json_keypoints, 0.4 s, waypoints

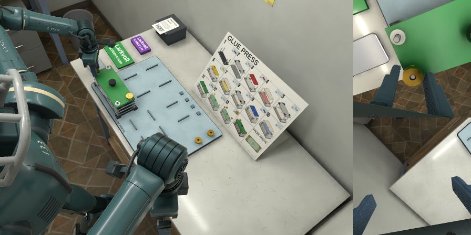R 404 -102 437, 0 0 -100, 0 100 0, 110. L 159 572 108, 0 0 -100, -8 -100 0, 35. Base. Camera 394 -297 1054, 7 54 -84, 100 -8 4
{"right": {"points": [403.8, -102.2, 556.9, 403.8, -167.1, 436.8, 404.0, -37.1, 436.9]}, "left": {"points": [159.5, 572.1, 227.6, 157.4, 545.2, 107.6, 161.5, 599.6, 107.7]}, "base": [0.0, 0.0, 0.000]}

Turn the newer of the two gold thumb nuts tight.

{"right": {"points": [403.9, -102.3, 556.8, 403.8, -167.3, 436.8, 404.0, -37.3, 436.9]}, "left": {"points": [159.7, 572.4, 227.6, 180.7, 554.8, 107.6, 138.8, 589.8, 107.6]}, "base": [-0.1, 0.0, 0.000]}
